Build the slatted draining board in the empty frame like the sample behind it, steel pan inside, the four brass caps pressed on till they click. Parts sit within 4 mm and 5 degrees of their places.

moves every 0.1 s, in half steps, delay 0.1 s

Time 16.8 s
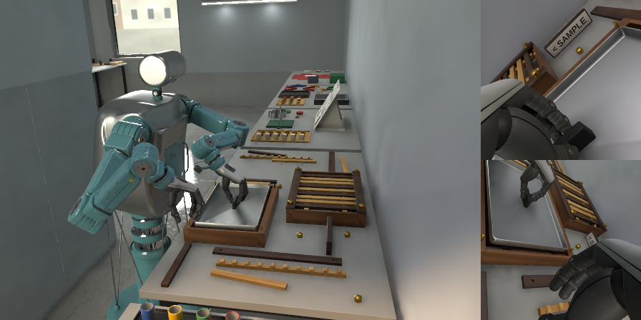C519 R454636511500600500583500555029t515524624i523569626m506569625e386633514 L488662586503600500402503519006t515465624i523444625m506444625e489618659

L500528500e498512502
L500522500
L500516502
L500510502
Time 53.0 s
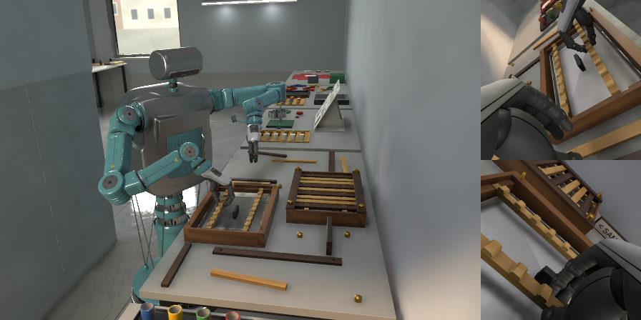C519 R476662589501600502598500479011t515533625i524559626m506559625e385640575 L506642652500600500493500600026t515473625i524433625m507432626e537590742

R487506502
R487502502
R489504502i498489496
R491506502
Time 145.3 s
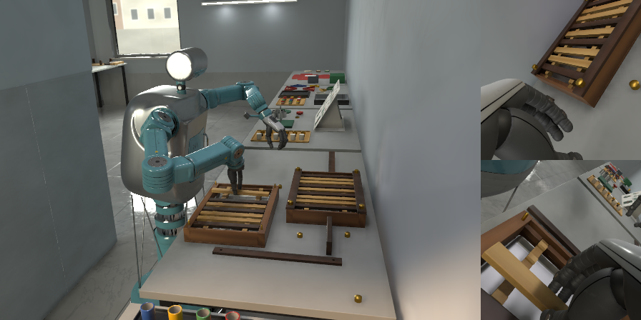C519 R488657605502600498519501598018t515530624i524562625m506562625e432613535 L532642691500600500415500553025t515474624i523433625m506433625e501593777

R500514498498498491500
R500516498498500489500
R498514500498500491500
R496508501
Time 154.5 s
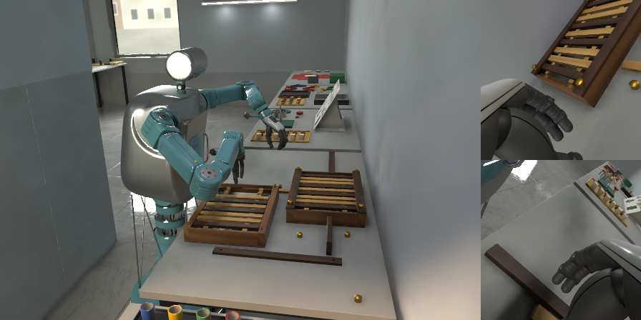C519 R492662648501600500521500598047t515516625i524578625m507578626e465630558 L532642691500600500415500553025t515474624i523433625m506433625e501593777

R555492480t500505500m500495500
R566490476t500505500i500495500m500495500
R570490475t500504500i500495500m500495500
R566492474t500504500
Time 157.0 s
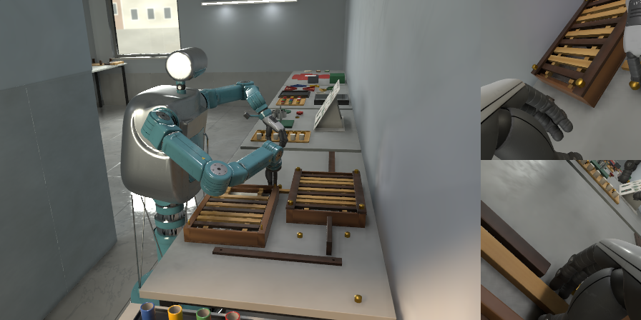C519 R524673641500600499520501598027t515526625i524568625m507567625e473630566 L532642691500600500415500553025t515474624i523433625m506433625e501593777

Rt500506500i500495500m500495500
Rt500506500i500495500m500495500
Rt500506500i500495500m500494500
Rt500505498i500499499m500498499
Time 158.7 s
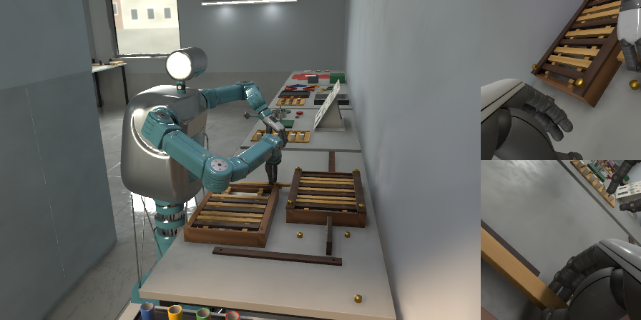C519 R524666641500600499520500598017t515531624i523563625m506563625e474626565 L532642691500600500415500553025t515474624i523433625m506433625e501593777

hold
R500482500
R496462497
R487448483
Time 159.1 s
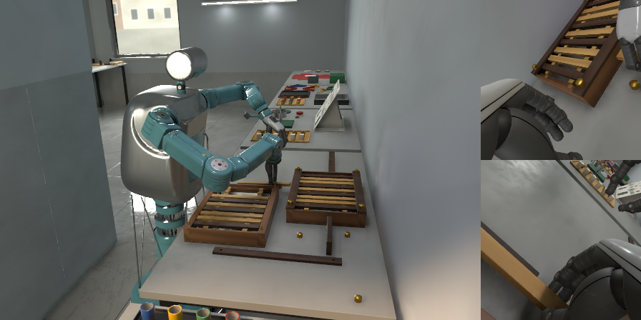C519 R524663641500600500520500598017t515531624i523563625m506563625e475624565 L532642691500600500415500553025t515474624i523433625m506433625e501593777

R476446467
R461460448
R450476431
R443492424502500502500
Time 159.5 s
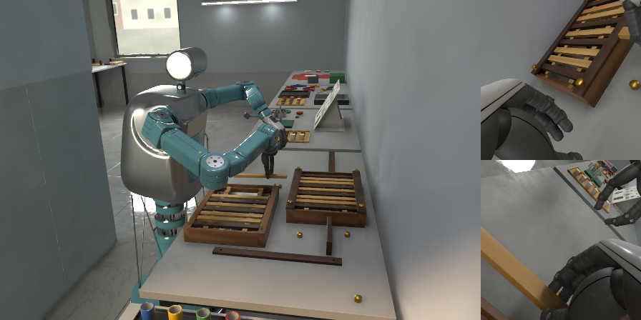C519 R518653633500600500520500598017t515531624i523563625m506563625e468621555 L532642691500600500415500553025t515474624i523433625m506433625e501593777

R443500426
R448510433
R455516440e435486457
R468520455
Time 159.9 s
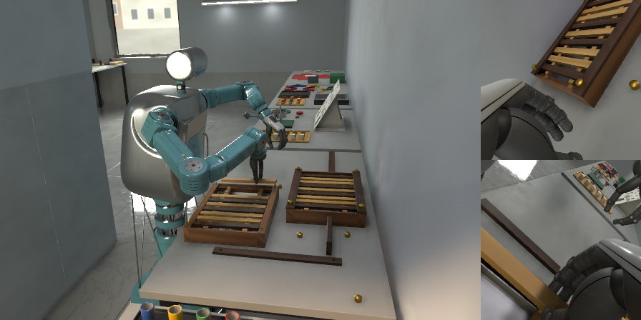C519 R505655616500600500520500598017t515531624i523563625m506563625e452619543 L532642691500600500415500553025t515474624i523433625m506433625e501593777

R479520470
R490512486
R497504495
hold
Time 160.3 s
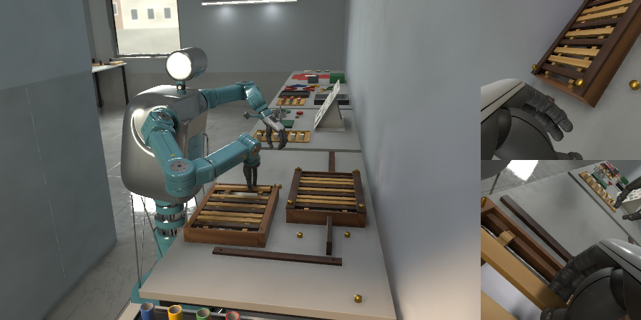C519 R502657612500600500520500598017t515531624i523563625m506563625e447618541 L532642691500600500415500553025t515474624i523433625m506433625e501593777

hold
R502498502499496504500
R502500502497492506500
R502506500498494502500
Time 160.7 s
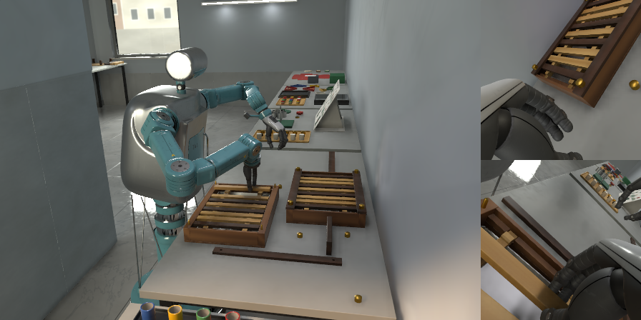C519 R502657612497600499517501598017t515531624i523563625m506563625e449618542 L532642691500600500415500553025t515474624i523433625m506433625e501593777

R503512496497498495500
R501512496498500491500t500513497
R498510500498500491500
R496506501499500494500
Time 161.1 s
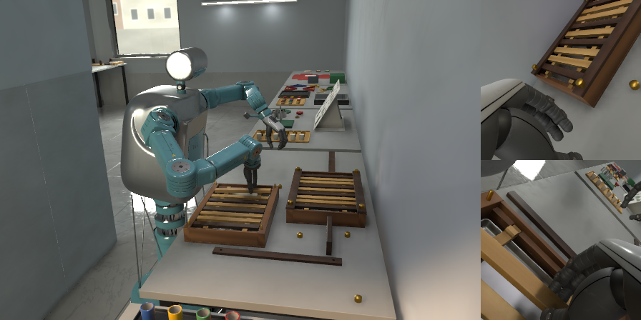C519 R502660611502600497517502599017t515531625i523563625m506563625e448619541 L532642690500600500415500553025t515474624i523433625m506433625e501593777

R493504503500500498500
R496508501501500504500
R500514500502500511500
R502514498502500511500
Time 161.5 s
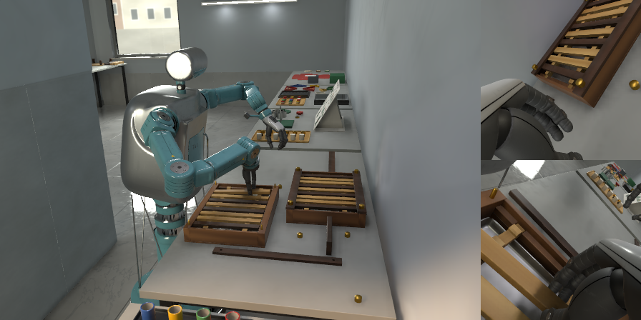C519 R502662612500600498517502599017t515531625i523563625m506563625e448620541 L532642691500600500415500553025t515474624i523433625m506433625e501593777

R502512498501500506500
R502506500501500504500
hold
R500500500
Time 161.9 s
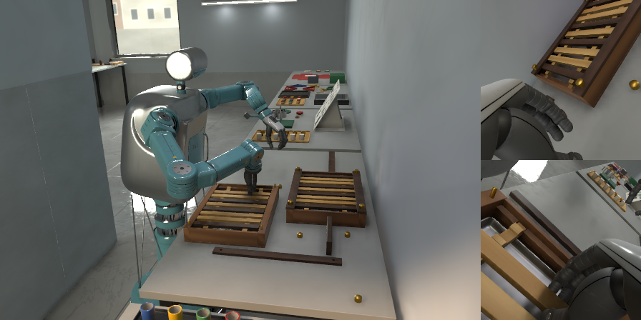C519 R502663612496600499517501599017t515530625i523563625m506562625e449621542 L532642691500600500415500553025t515474624i523433625m506433625e501593777

hold
Rt501511497i499495498m500495498
Rt500504499i500498499m500498499
Rt500499500i500501500m500501500
Rt500499500i500501500m500501500
Rt500498500i500502500m500502500
Rt500497500i500503500m500502500
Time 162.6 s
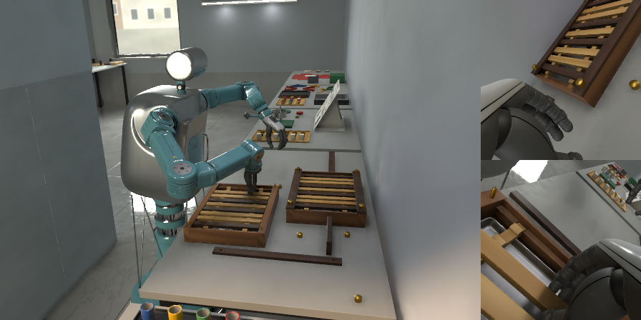C519 R502663612496600499517501599021t515529625i523565625m506564625e449621542 L532642691500600500415500553025t515474624i523433625m506433625e501593777

Ri500503500m500503500
Rt500496500i500501500m500501500
Rt500496500i500499500
R500490498t500495500
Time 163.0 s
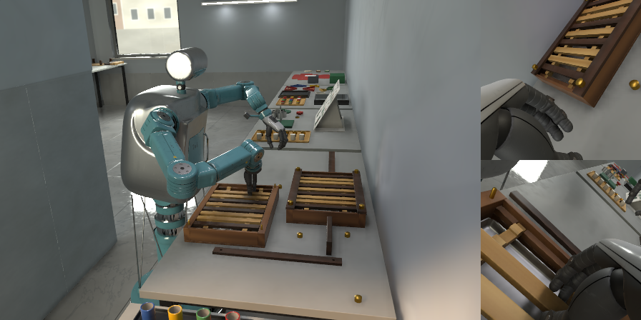C519 R502663612496600499516501599023t515528624i523567625m506566625e449621542 L532642691500600500415500553025t515474624i523433625m506433625e501593777

R500478500
R497464506t500496501
R495456517t500499500
R487468544500500498500t500501500
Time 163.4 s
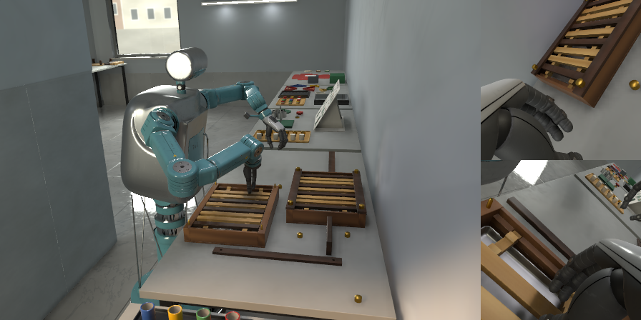C519 R501655614496600499517502599027t515524625i523566625m506566625e450618542 L532642690500600500415500553025t515474624i523433625m506433625e501593777

R478488571500502498500t500502500i500501500m500501500
R471502586500502498500t500502500
R470508590500502498500
R470514590500504498500
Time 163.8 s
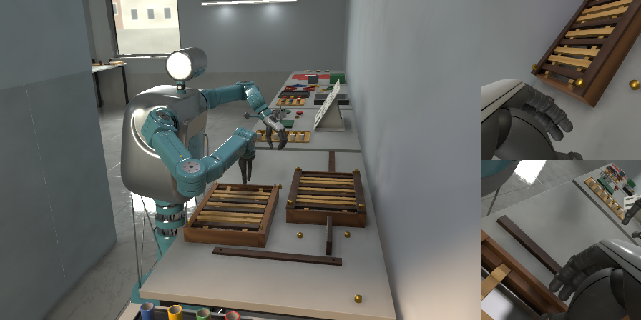C519 R496655630498600499518502598026t515526625i523567625m506567625e458622548 L532642691500600500415500553025t515474624i523433625m506433625e501593777

R471518588503504496500t500501500e543524543
R472522582
R476524573500502498500
R481524555500502498500
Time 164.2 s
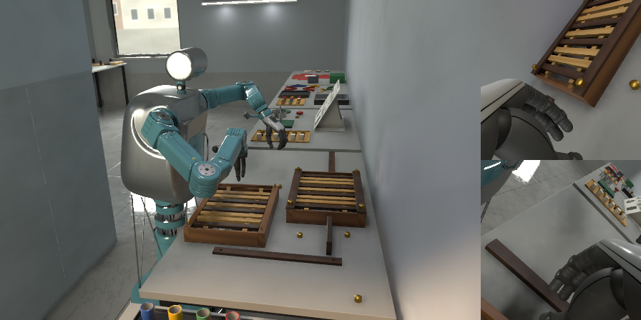C519 R489660649500600499520501598025t515527625i523567625m506567625e467628558 L532642691500600500415500553025t515474624i523433625m506433625e501593777

R487520538
R492510521
hold
R500500500
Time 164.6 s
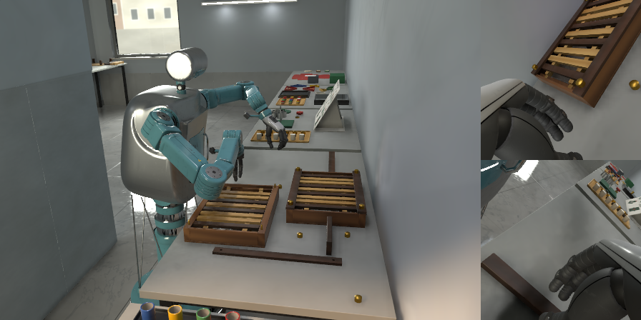C519 R488662653500600500521500598025t515527625i523567625m506567625e469631562 L532642691500600500415500553025t515474624i523433625m506433625e501593777

hold
R500504500t500497500i500503500m500503500
R502516511
R502532519
R503540517
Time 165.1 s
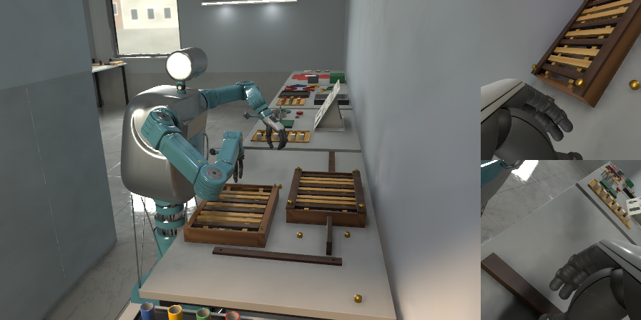C519 R488666655500600500521500598031t515524625i523569625m506570625e468633563 L532642691500600500415500553025t515474624i523433625m506433625e501593777

R502538511502500500500
R499530504
R500522500
R500512500
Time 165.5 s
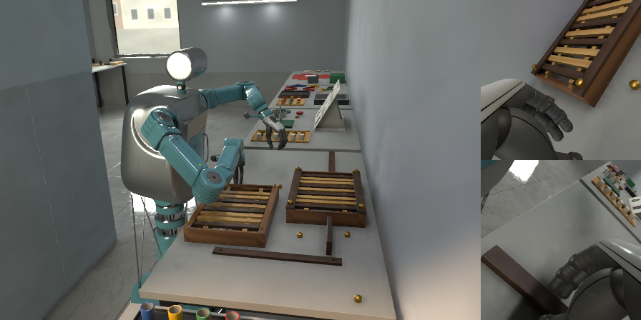C519 R489673657500600501520499598031t515524625i523570625m506570625e466637564 L532642691500600500415500553025t515474624i523433625m506433625e501593777

hold
hold
Rt500507500i500496500m500495500
hold
Ri500496500m500495500
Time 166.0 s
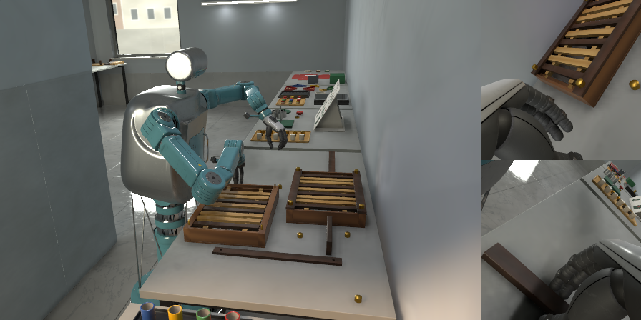C519 R488673657500600500521500598024t515527625i523566625m506566625e466637564 L532642690500600500415500553025t515474624i523433625m506433625e501593777

Rt500507499i500496500m500495500
Rt500507499i500496500m500495500
Rt500502499i500496500m501500500
Rt500502499i501500500m500499499
Rt501507498i500498499m500497498
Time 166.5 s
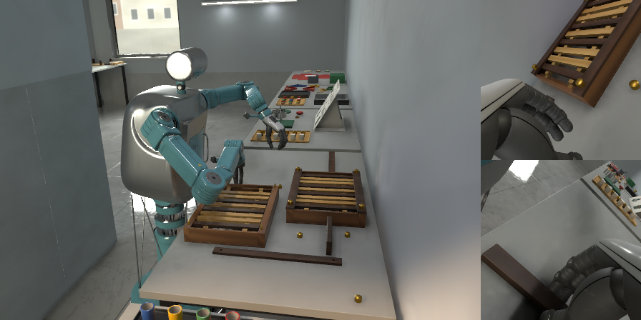C519 R489673657500600500520500598020t515529624i524564625m506564625e466637564 L532642691500600500415500553025t515474624i523433625m506433625e501593777

Rt501513497i499496499m500494498
Rt502515496i499495498m500493498
R500500500
R500496500i499494498
R500488500
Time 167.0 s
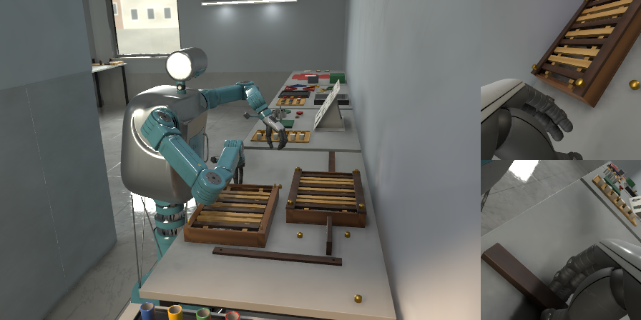C519 R489673657500600500520500598017t515531624i524563625m507563625e466637564 L532642691500600500415500553025t515474624i523433625m506433625e501593777

R500478500
R500472500
R500468500
R500474500
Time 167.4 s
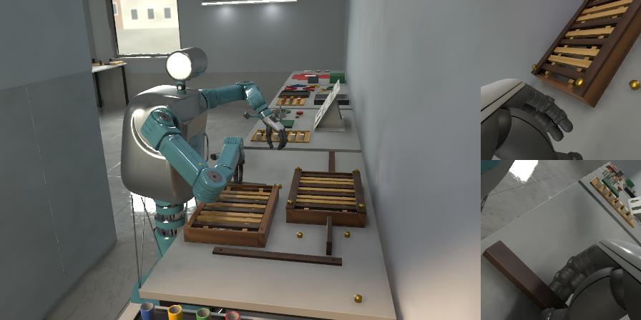C519 R489667657500600501521499598017t515531624i524563625m507563625e468634564 L532642691500600500415500553025t515474624i523433625m506433625e501593777

R500486502
hold
hold
hold
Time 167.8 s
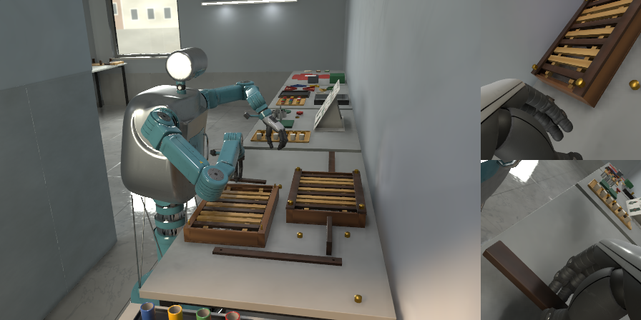C519 R488666657500600501521499598017t515531624i524563625m507563625e469634565 L532642691500600500415500553025t515474624i523433625m506433625e501593777

R502490480
R504478460
R507464442
R508454428
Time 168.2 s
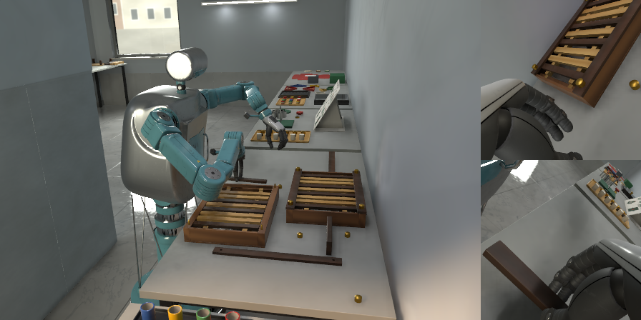C519 R489661649500600501521499598017t515531624i524563625m507563625e466630558 L532642690500600500415500553025t515474624i523433625m506433625e501593777

R508450418498498500500
R509454412
R509474412
R508496418
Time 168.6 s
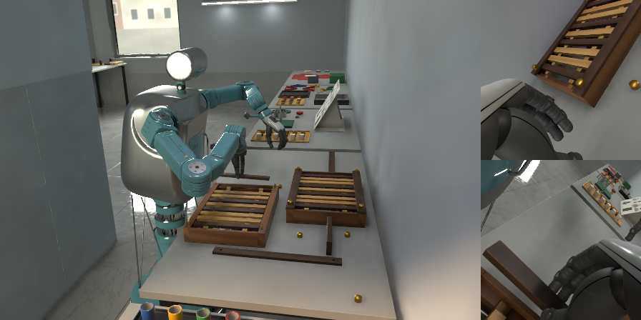C519 R491652629500600500520500598017t515531624i524563625m507563625e456620545 L532642691500600500415500553025t515474624i523433625m506433625e501593777

R505520444
R503532474
R502524492
hold
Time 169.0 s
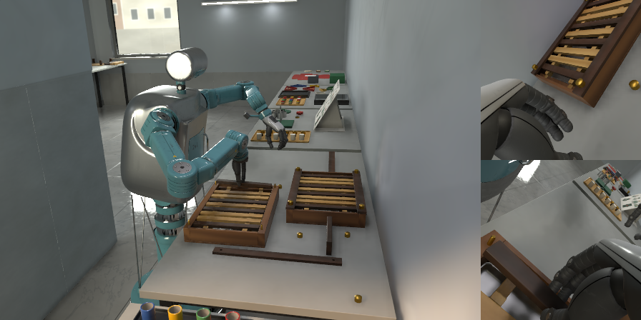C519 R492657623500600500520500598017t515531624i523563625m507563625e449620542 L532642691500600500415500553025t515474624i523433625m506433625e501593777

R500502500
hold
hold
hold
R500500502499498496500t500513497m499493497
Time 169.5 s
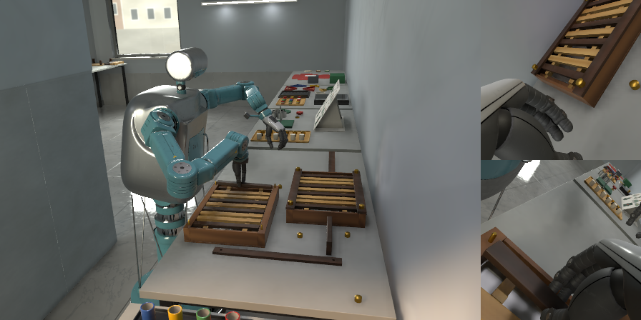C519 R492657623501600500520500598017t515531624i523563625m507563625e449620542 L532642691500600500415500553025t515474624i523433625m506433625e501593777

R497500504496496491500
R498508502496496491500
R501514496498498491500
R501516496498500491500
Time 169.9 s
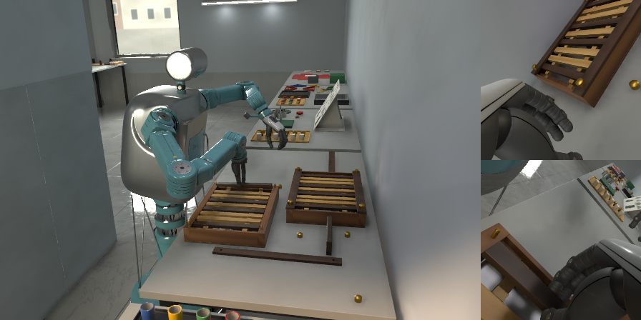C519 R492659623507600497517501598017t515531625i523563625m506563625e448621542 L532642691500600500415500553025t515474624i523433625m506433625e501593777

R498514500500500492500
R495510503499500494500
R494506501
R496504499501500504500
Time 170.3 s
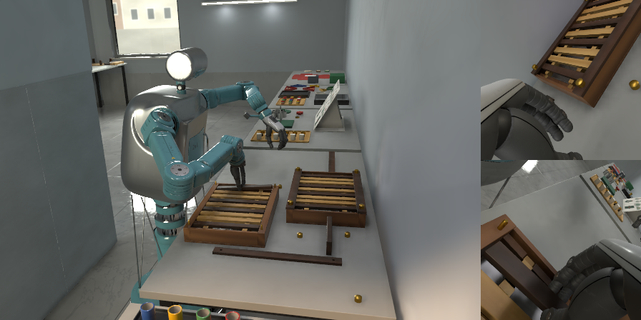C519 R491661623511599497518501598017t515531625i523563625m506563625e446621541 L532642691500600500415500553025t515474624i523433625m506433625e501593777

R500508500502500511500
R504510501502500511500
R504508501501500506500
R500504500501500504500
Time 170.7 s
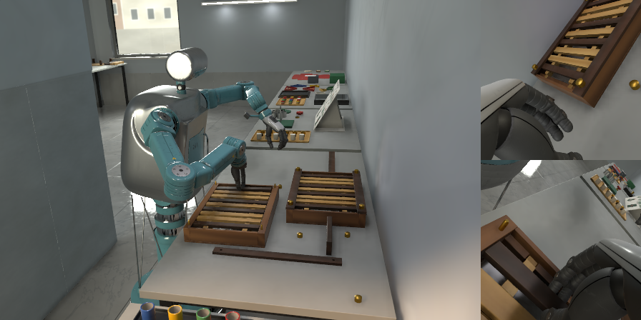C519 R492663623505600498517501598017t515531625i523563625m506563625e447622542 L532642691500600500415500553025t515474624i523433625m506433625e501593777

hold
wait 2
Rt500507498i500498499m500497498 Lt500505500i500494500m500494500
Rt501500500i500499500m500499500 Lt500507500i500492500m500492500
Rt500499500i500501500m500501500
